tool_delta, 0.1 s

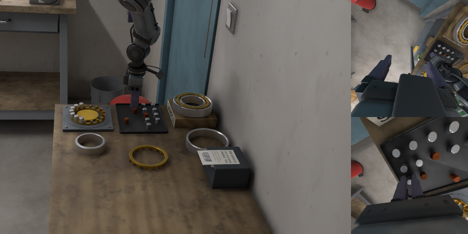R -65 848 1636, 0 100 0, -2 0 -100, 15. L -88 603 1821, 0 100 0, 43 0 -90, 94. Base. Camera 1726, 5 48 88, 99 -10 0

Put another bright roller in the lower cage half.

R500500495500500500498 B500500500
